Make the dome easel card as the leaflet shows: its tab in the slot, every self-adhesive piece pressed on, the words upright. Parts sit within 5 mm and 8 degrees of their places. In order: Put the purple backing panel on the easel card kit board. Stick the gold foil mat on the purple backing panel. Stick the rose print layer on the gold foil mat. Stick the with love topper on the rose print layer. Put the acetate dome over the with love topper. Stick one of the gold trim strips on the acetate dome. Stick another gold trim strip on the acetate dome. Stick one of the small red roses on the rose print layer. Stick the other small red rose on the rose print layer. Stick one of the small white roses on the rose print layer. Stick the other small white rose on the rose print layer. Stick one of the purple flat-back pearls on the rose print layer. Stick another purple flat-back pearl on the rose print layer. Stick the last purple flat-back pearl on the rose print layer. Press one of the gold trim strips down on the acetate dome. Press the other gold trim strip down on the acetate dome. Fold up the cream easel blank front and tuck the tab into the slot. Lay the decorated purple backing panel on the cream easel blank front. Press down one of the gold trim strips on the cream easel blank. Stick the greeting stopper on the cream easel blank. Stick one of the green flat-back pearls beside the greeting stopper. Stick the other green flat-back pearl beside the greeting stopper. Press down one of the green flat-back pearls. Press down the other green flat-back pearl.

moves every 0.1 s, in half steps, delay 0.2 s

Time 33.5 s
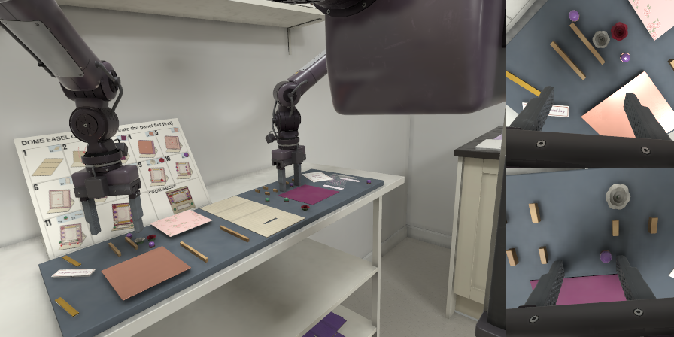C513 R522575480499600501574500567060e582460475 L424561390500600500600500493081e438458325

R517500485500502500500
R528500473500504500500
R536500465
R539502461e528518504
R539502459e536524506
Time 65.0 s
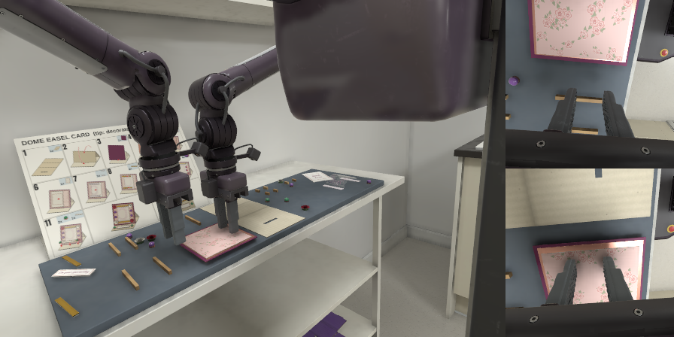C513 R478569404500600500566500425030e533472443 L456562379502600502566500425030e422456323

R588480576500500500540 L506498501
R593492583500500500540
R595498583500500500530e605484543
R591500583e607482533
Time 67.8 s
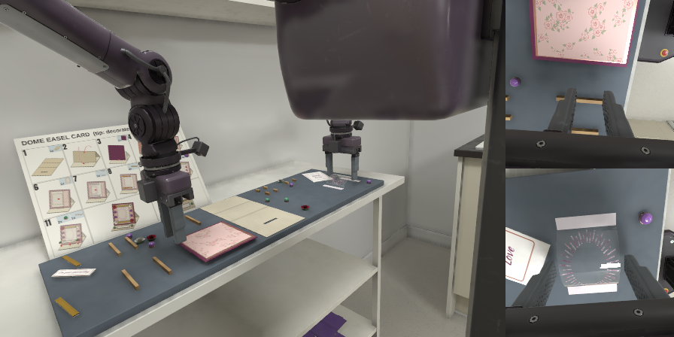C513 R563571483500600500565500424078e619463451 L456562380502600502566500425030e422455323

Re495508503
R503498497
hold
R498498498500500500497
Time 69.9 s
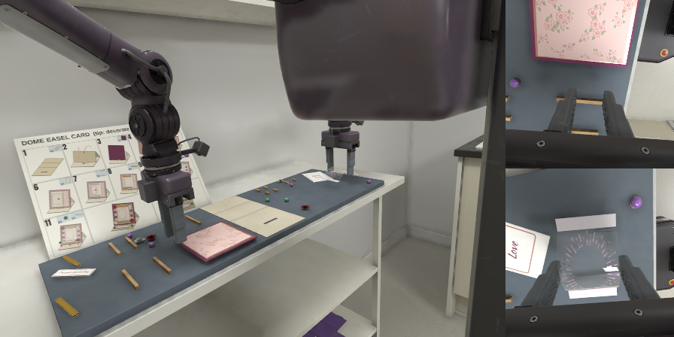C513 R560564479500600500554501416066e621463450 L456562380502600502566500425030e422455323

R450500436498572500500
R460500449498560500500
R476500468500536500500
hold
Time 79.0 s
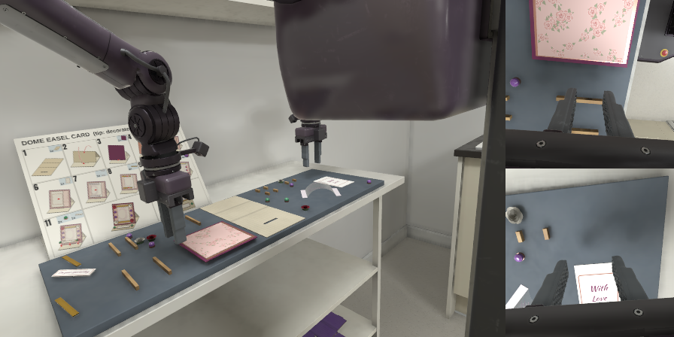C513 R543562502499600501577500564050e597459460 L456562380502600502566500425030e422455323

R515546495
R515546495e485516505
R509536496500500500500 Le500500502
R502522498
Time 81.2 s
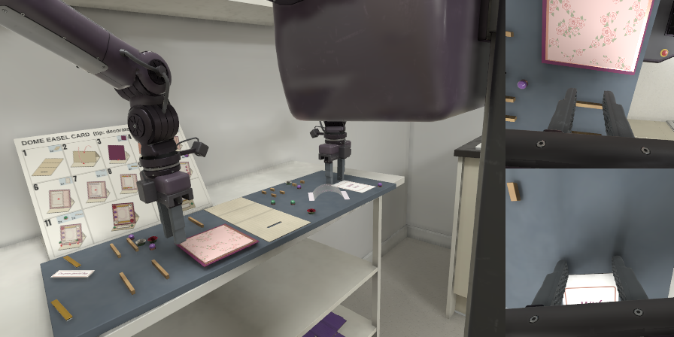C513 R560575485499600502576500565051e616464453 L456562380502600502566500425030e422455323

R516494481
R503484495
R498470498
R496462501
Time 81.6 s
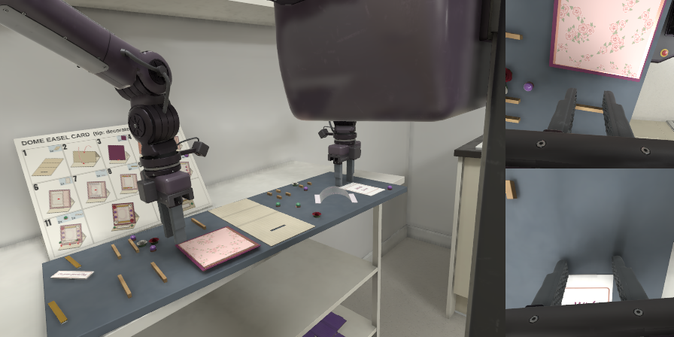C513 R565574480498600502576500565050e622464449 L456562380502600502566500425030e422455323

R498474502
hold
hold
hold
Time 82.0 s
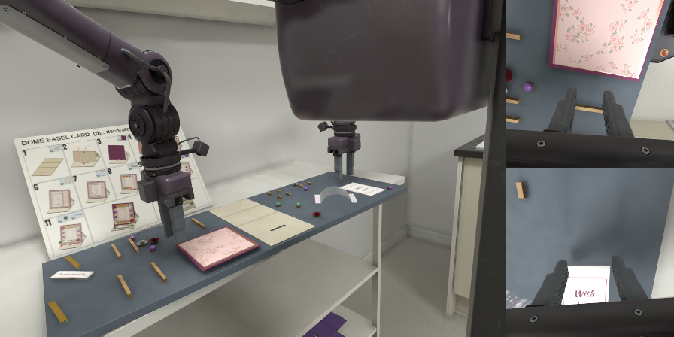C513 R565568481499600501576500565050e623464449 L456562380502600502566500425030e422455323

hold
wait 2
R498498498
hold
hold
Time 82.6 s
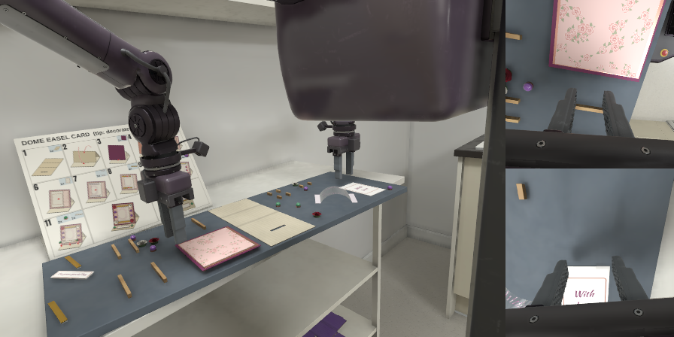C513 R565568481499600501576500565050e623463449 L456562380502600502566500425030e422455323

hold
R518494473
R536490446
R548488428
R554488417
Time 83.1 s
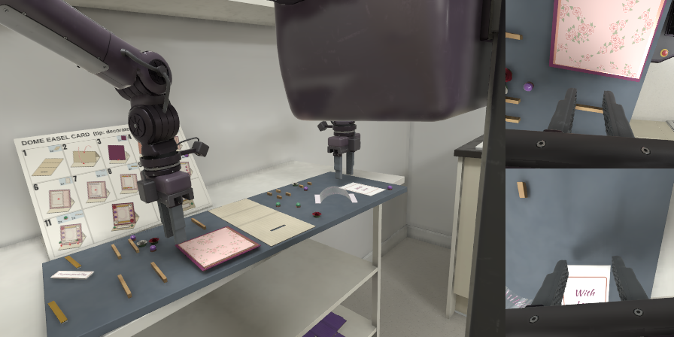C513 R566568479499600501576500565050e625464447 L456562380502600502566500425030e422455323

R554492411500504498500
R546496410498506498500
R540498408498508500500e545510434
R537502412498510500500e540504437
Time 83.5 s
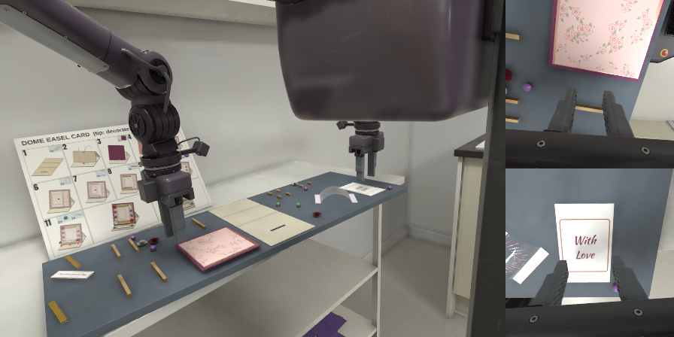C513 R577566462499600502577500564050e639465434 L456562380502600502566500425030e422455323

R527518432498508500500e520494465
R517536459498506500500e500490498
R505546487e484490527
R495546503
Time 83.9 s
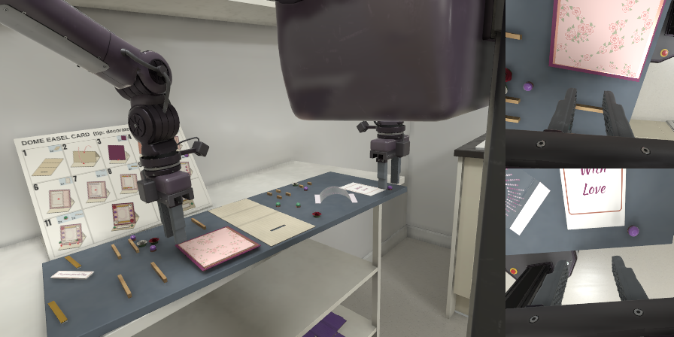C513 R585568444500600500580500559050e648465421 L456562380502600502566500425030e422455324

R489528512
R489508514
R490498516502498500500
R486498526502496500500
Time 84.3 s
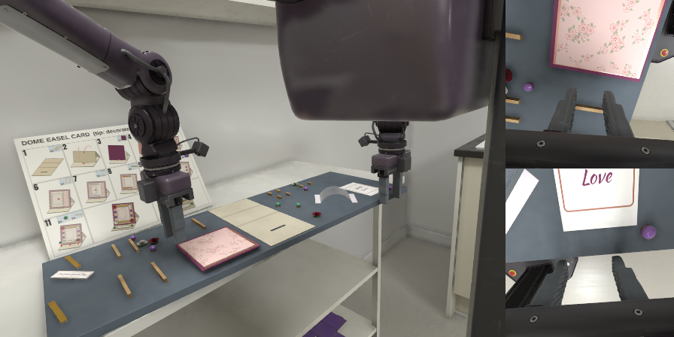C513 R584577444500600499581500558050e644464427 L456562380502600502566500425030e422455324

R482498535
R482498537502496500500
R484498537
R487498532502496500500
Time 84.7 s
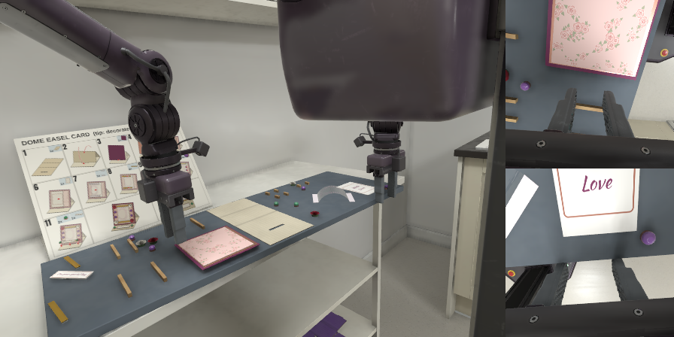C513 R583577447501600499580500560051e641465431 L456562379502600502566500425030e422455324

R487496530
R487496530503498503500
R486496530503496503500
R485496532502496500500 L503500503500498500470
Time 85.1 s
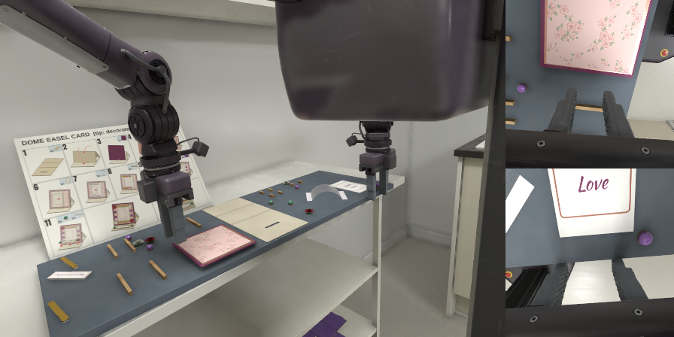C513 R580577454501600499578500563051e638465435 L456562380502600502566500425030e422455324

R485496532 L522500521
R486494528502498500500 L544500544
R498490512 L564500565
R507478497 L578498578500502500500e537506606
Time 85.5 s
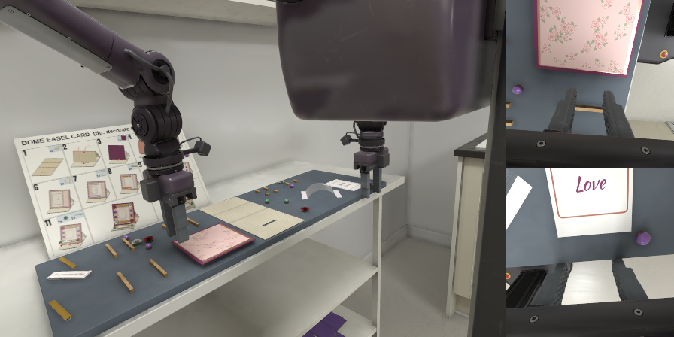C513 R577577459501600499576500565051e635465439 L458562382502600502566500425030e422456327

R508454493502500502500 L583498579e550508611
R500440500 L583496579500500502500e554514601
R473450531 L581496579e562516595
R447468566 L580500578e571514589
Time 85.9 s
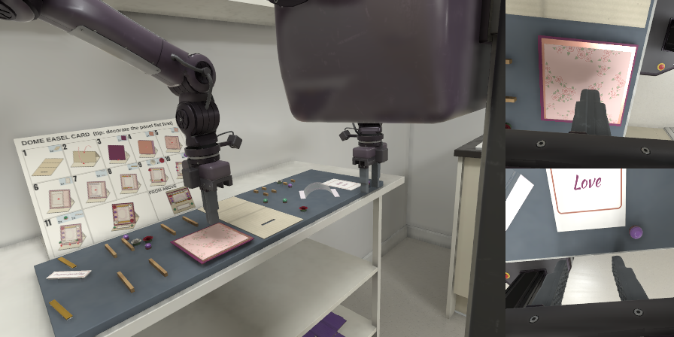C513 R578572461500600500576500566050e637465436 L474562399502600501566499425000e430457349

R433482586 L578500584e577512582
R430490587502500500500 L578500584e584512575
R432488588 L581498581500502502500
R436488582 L580496574
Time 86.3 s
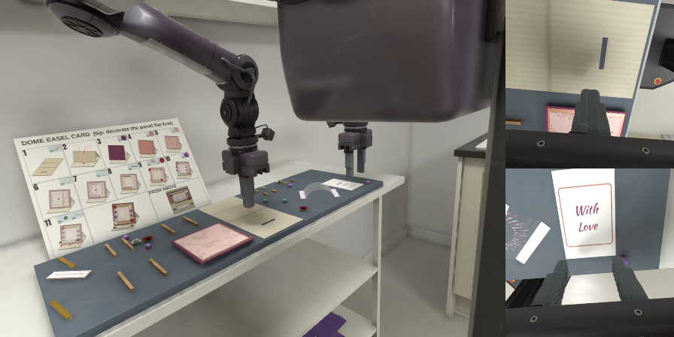C513 R568565474500600500576500565050e629465444 L493562417501600500566499425000e446461368

R445490568 L571496562
R456490554 L553496548
R476492528 L527498526
R493496505
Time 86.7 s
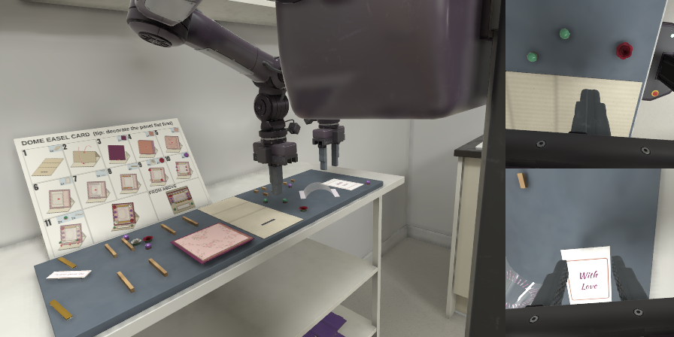C513 R554563493499600500576500565050e612464455 L510562434500600499565499424000e466463382

hold
hold
hold
hold
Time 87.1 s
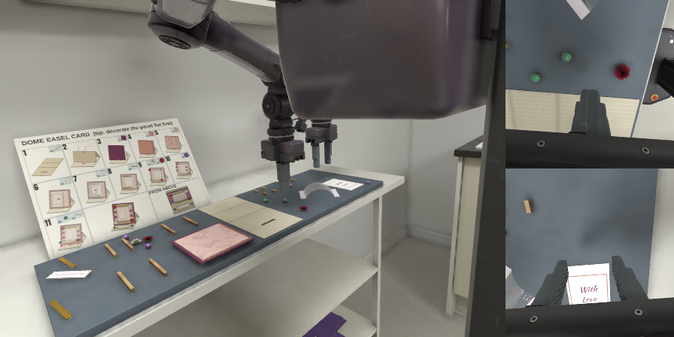C513 R551562497499600501576500565050e608464456 L514562438500600500565500424000e471464384

R500500498 L499500496
R502500498
hold
hold
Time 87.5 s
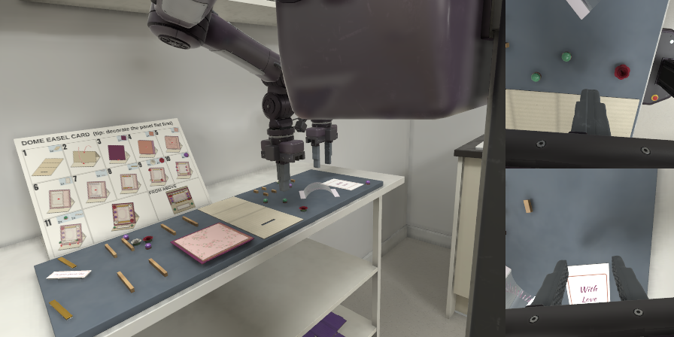C513 R551562497499600501576500565050e608464456 L514562438500600500565500424000e471464384

hold
R500516490e491500502 L499522494
R499536484 L499546494
R500546482 L501554496
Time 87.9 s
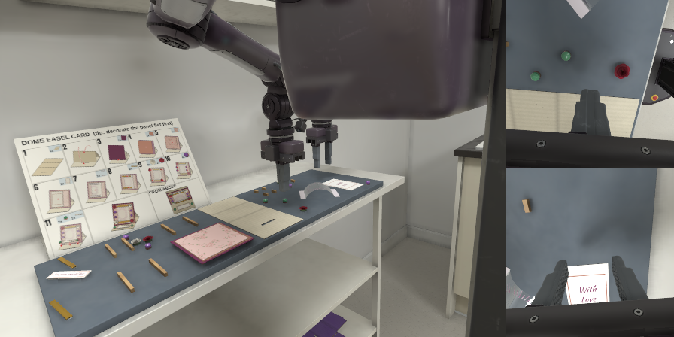C513 R551563497499600501576500565050e608464456 L513562438500600500565500424000e471464383

R499546484 L500550498
R500534490 L499538496
R501522494 L499524496e514510503
R501510496 L499512496
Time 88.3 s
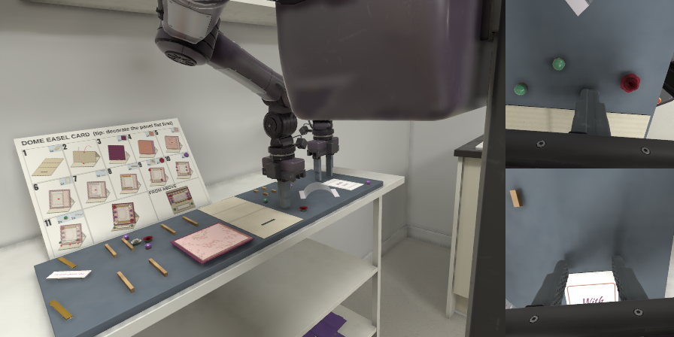C513 R551573493500600500576500566050e606466457 L513574438500600500565500424000e473471384

hold
hold
R500502498
R503500497
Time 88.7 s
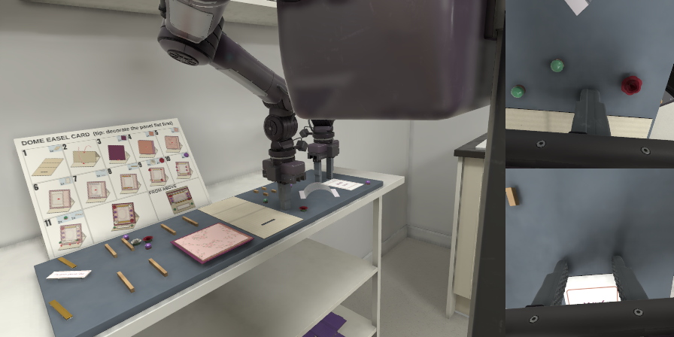C513 R551575493499600501576500565050e605467457 L514575438500600500565500424000e475471384

R506500493
R511500488
R514500484
R516500481
hold
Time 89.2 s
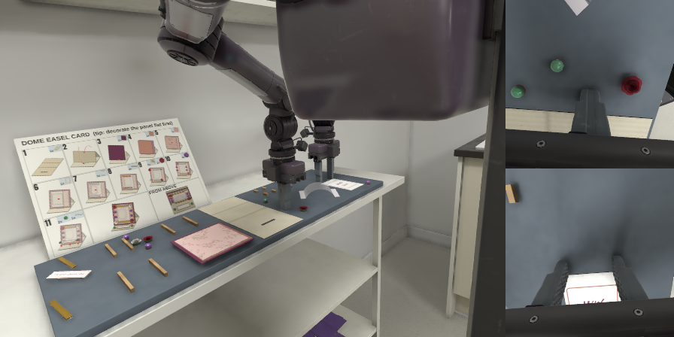C513 R552575493499600501576500565051e607467457 L514575438500600500565500424000e475471384

hold
R516502481 L499516496
R516500481 L499518496
R519500479
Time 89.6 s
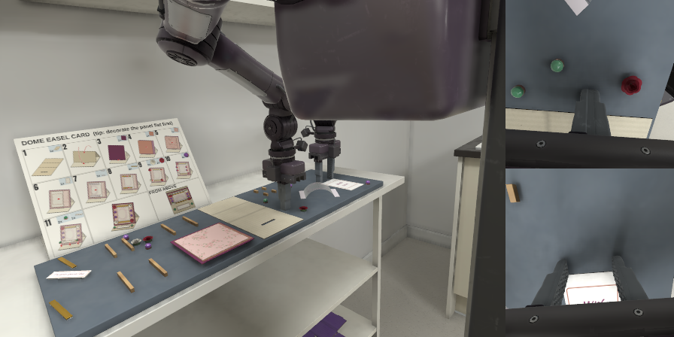C513 R552575493497600503576500565050e609467456 L514575438500600500565500424000e474471384

R510498492
R502494498
R498488500
R498486498
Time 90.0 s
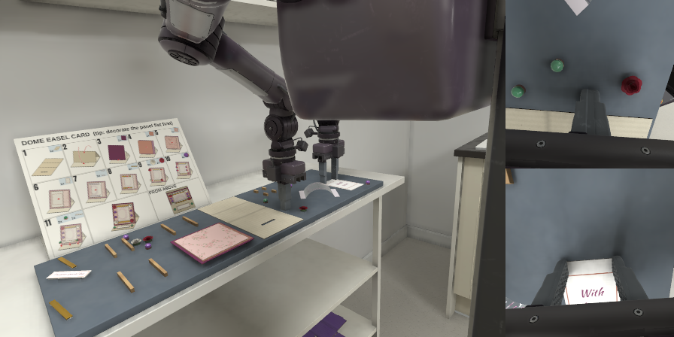C513 R555574490499600501576500565050e610467455 L514575438500600500565500424000e475471384

R500488498
R500492500
hold
hold
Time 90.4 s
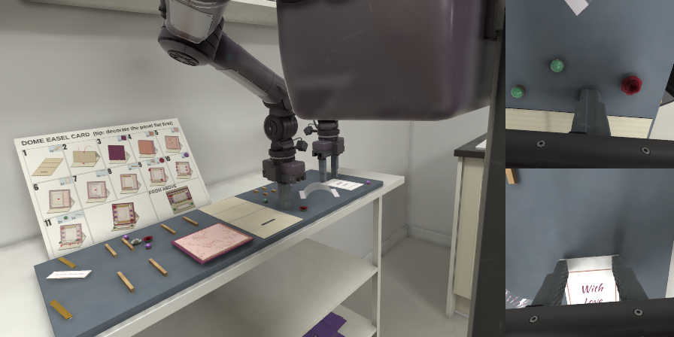C513 R555572490499600501576500565050e610466455 L514575438500600500565500424000e475471384

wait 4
R498498500
hold
hold
hold
R501502496500500500531
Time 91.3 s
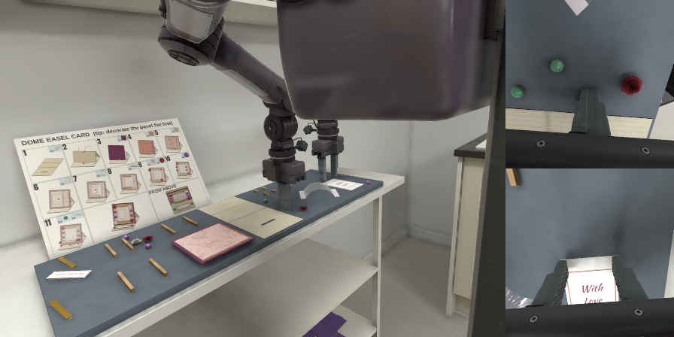C513 R554571490499600501576500565050e610466455 L514575438500600500565500424000e475471384

R504504493498500498500
hold
hold
R500506498
R500510498
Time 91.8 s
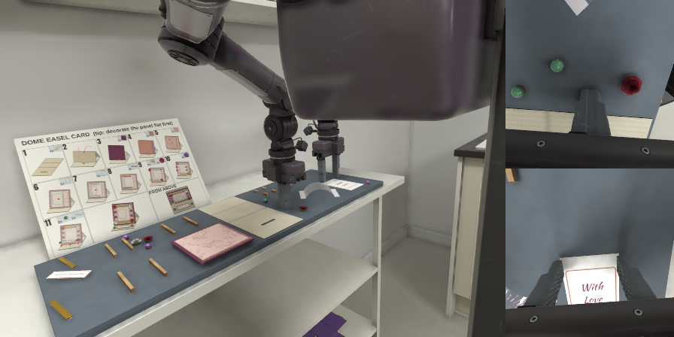C513 R555572489500600500576500565068e610466455 L514575438500600500565500424000e475471384

R500512500
R500510500
R500506498
hold
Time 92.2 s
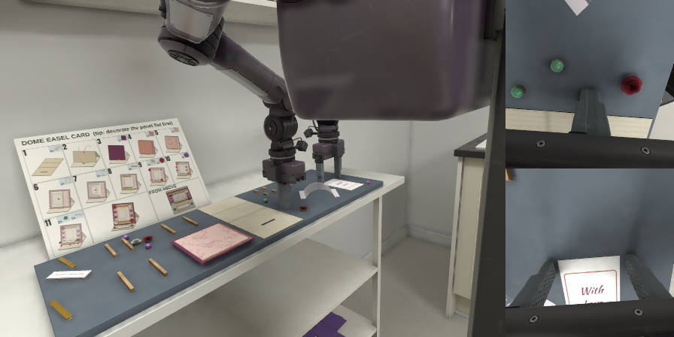C513 R555574489500600500576500566081e609467456 L514575438500600500565500424000e475471384

hold
R500502498500500500475
hold
hold
hold
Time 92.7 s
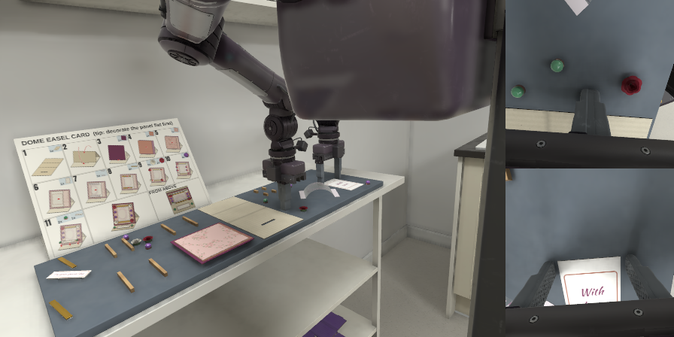C513 R555575489500600500576500565081e609467456 L514575438500600500565500424000e475471384

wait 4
R500498500 L499524496
R500494500 L499528496
R500488500
R500484500
R498488500
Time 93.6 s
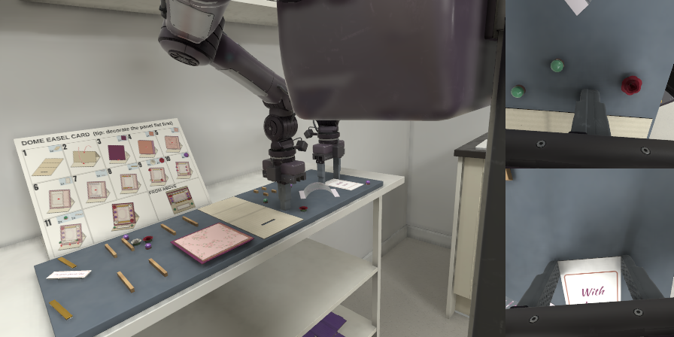C513 R555575489500600500576500565071e609467456 L514575438500600500565500424000e475471384

R498492500
hold
hold
L500500500
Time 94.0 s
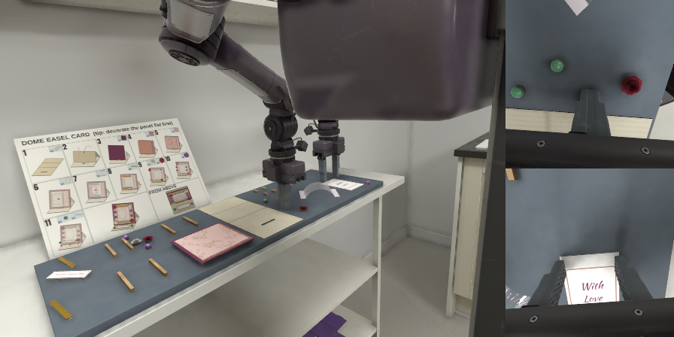C513 R555572489500600500576500565056e610466455 L514575438500600500565500424000e475471384

hold
hold
L499500494
hold
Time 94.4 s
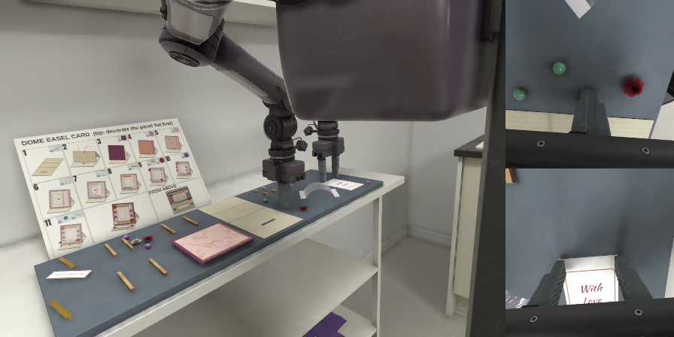C513 R555572490500600500576500566056e610467455 L514575438500600499565499424000e475471384

R504498493500506500540 L499502494
R511500486500524500540 L499508496
R518500475500542500540 L499514496e508520500
R523498470500552500540 L499520496e507528497
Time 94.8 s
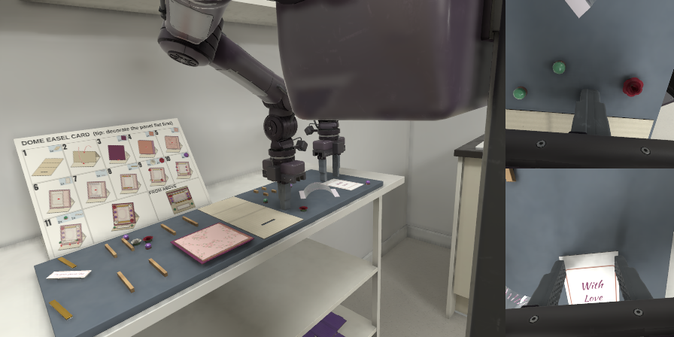C513 R556572489500600500578500562057e611466455 L514575438500600500565500424000e475471384

R522498472502554500533 L499524494e508528500
R522500474500550500500 L499526494
R517500477500542500500
R509500488500524500500
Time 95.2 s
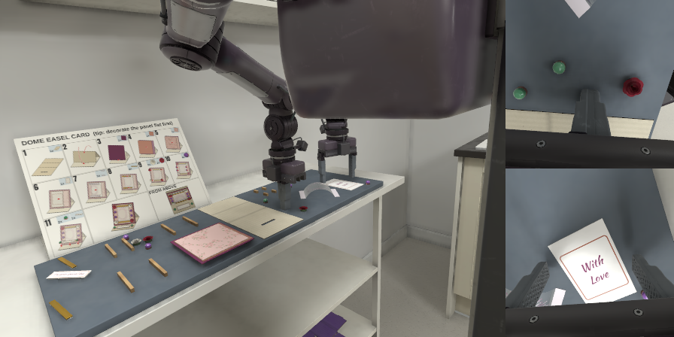C513 R560571482500600501596500528101e617466452 L514575438500600500565500424000e475473384

R501502496
R498508500
R498512500
R500514500
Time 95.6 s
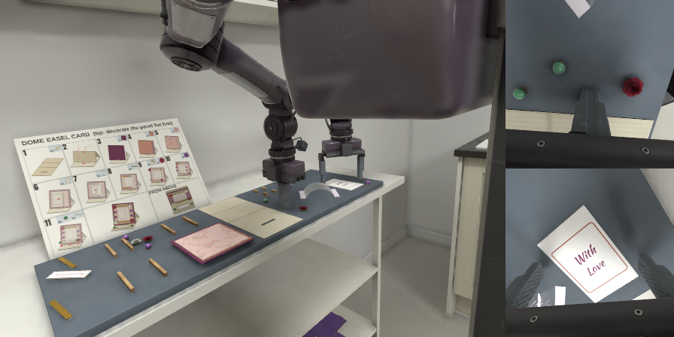C513 R562572480500600501599500512110e620467450 L514575438500600500565500424000e475474384

R500512500
R500506500
hold
hold
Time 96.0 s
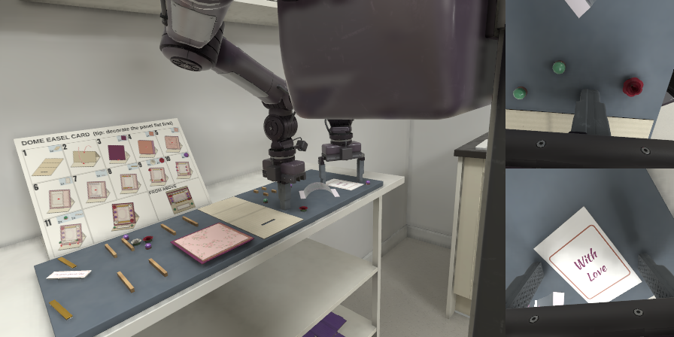C513 R562575480500600500599500513110e619467451 L514575438500600500565500424000e475474384

R500502500500504500500
R500502500500510500500
R500502498500512500500
R498502498500512500500
R498502500500512500500
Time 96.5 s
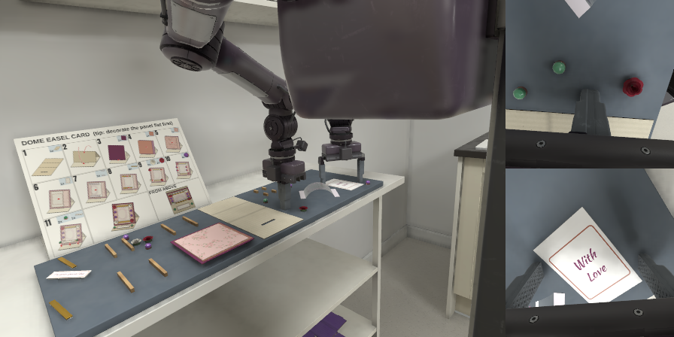C513 R562575480500600500600500510110e619468451 L514575438500600500565500424000e475474384

R498502500500512500500
R500504500500512500500
R498508500500512500500
R498510500500514500500
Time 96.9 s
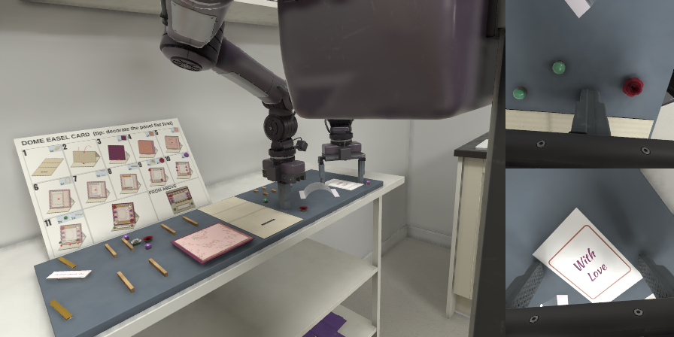C513 R562575480500600500600500501110e619468451 L514575438500600500565500424000e475474384

R498514498500516500500
hold
hold
R500514498500520500500
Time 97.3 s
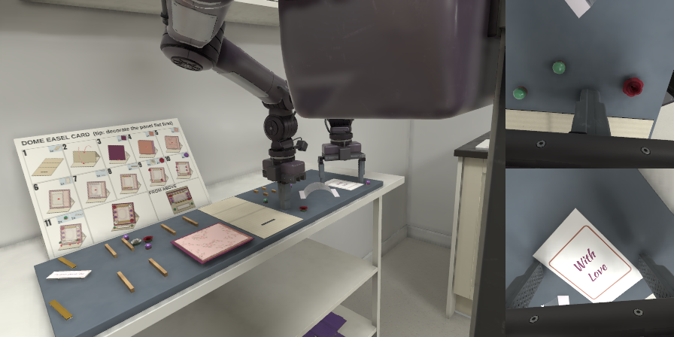C513 R562575480500600501600500500110e619468451 L514575438500600500565500424000e475474384

R500516498500524500500
R500516498500526500500
R500516498500530500500
R500518498500534500500
R500518498498536500500
R500518498498538500500
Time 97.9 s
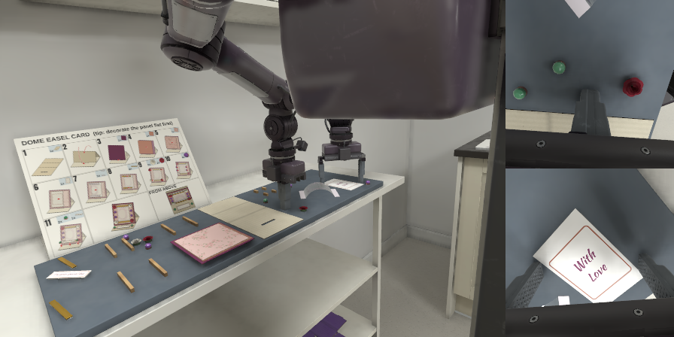C513 R562575480500600501600500499110e619468451 L514575438500600500565500424000e475474384

hold
hold
R500508498499536504500
R500500498500536508500
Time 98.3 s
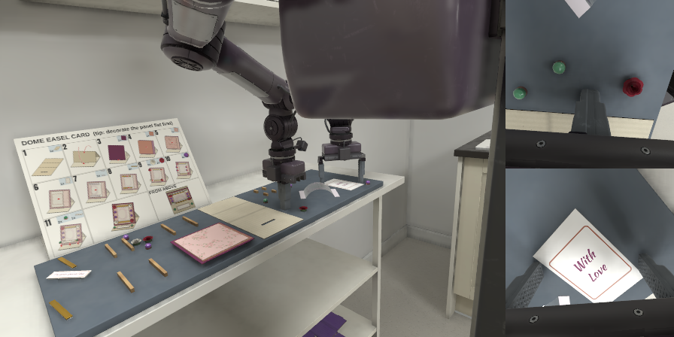C513 R562575480500600500600500499110e618468451 L514575438500600500565500424000e475474384

R498498498
R500500498499518504500
hold
hold
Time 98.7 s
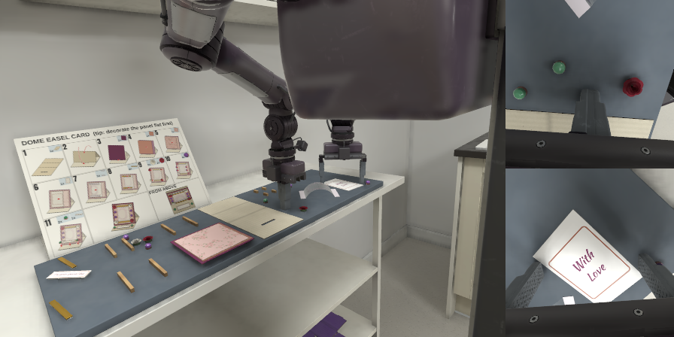C513 R562574480497600501599503486110e621468450 L514575438500600500565500424000e475474384

R495482503502498502500 L499522494
R492466509502488500460 L499518494
R480472524500464498460
R470488537500442498460
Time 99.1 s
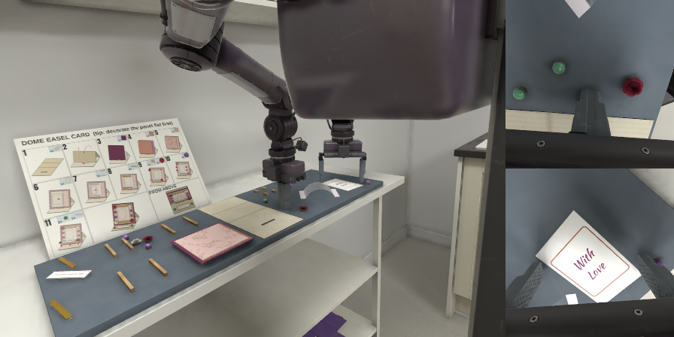C513 R562572481496600501599504486110e621467449 L514575438500600500565500424000e475474384

R466496546503434497500e447496530
R466500544503434497500
R472508537502440498460
R480516526502452498468
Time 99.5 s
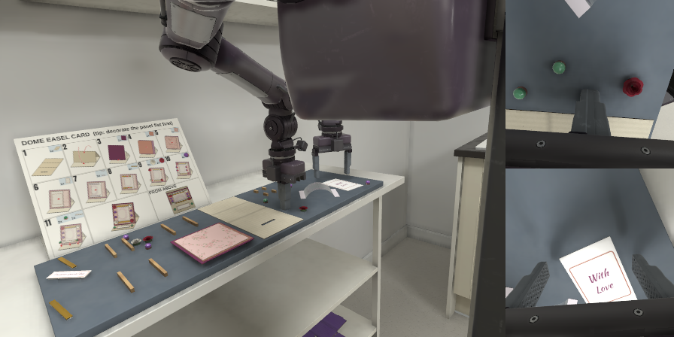C513 R556569490498600500596501529089e614467453 L514575438500600500565500424000e474474384

R489512512502474498500
hold
hold
R500498498500500500500
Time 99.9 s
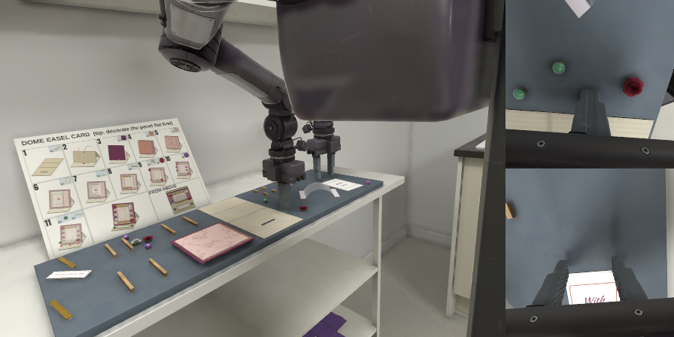C513 R552571495499600501583500555050e607467457 L514575438500600500565500424000e474474384

hold
R500500500
R500508500
R500514498
R500516498
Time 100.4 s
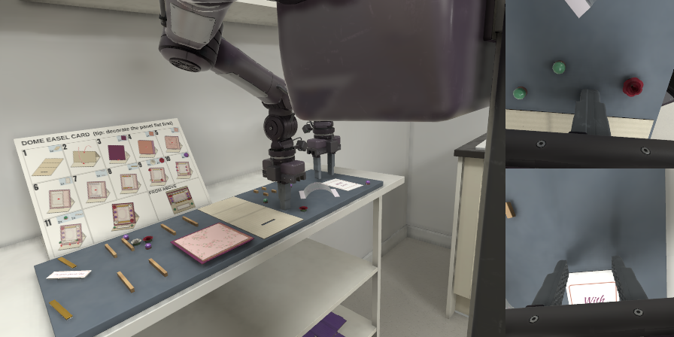C513 R552571495499600501583500555050e607467457 L514575438500600500565500424000e474474384

R500516498
R500510498
hold
hold
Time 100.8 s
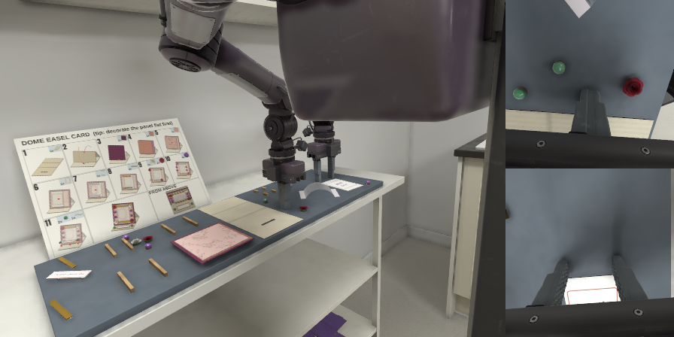C513 R552575495499600501583500555050e606468457 L514575438500600500565500424000e474474384

R503502497
R503502495
R506500491
R510500484
